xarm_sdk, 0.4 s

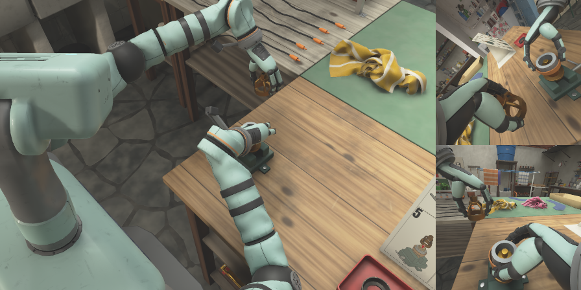R 523 97 114, 36 56 -74, 84 -54 0, 51, tips 12 8 104, 18 72 105, 3 72 105. L 637 159 149, 0 0 -100, -12 99 0, 38, tips 13 -14 105, 18 -66 105, 4 -64 105. Base. Camera 62 -325 839, 40 48 -78, 72 -69 -6
right.set_servo_cartesian([522.7, 97.2, 114.2, 179.9, -41.9, 57.4])
right.set_gripper_position(543)
right.move_thumb(11.8, 7.9, 104.4)
right.move_index(17.8, 71.6, 105.3)
right.move_middle(3.5, 72.2, 105.3)
left.set_servo_cartesian([637.1, 159.1, 148.8, -179.8, -0.1, -173.1])
left.set_gripper_position(399)
left.move_thumb(13.1, -14.2, 104.5)
left.move_index(17.7, -65.5, 105.5)
left.move_middle(3.9, -63.8, 105.2)
base.move(0.0, 0.0, 0.0)

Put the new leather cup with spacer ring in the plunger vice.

right.set_servo_cartesian([523.5, 97.3, 108.4, 179.9, -41.9, 57.4])
right.set_gripper_position(389)
right.move_thumb(13.6, 24.3, 102.4)
right.move_index(17.5, 60.4, 104.6)
right.move_middle(3.6, 65.9, 104.0)
left.set_servo_cartesian([637.4, 159.4, 149.2, -179.8, -0.1, -173.1])
left.set_gripper_position(240)
left.move_thumb(15.5, -42.6, 96.5)
left.move_index(16.7, -46.3, 101.4)
left.move_middle(5.0, -54.6, 103.2)
base.move(0.1, 0.1, 0.0)
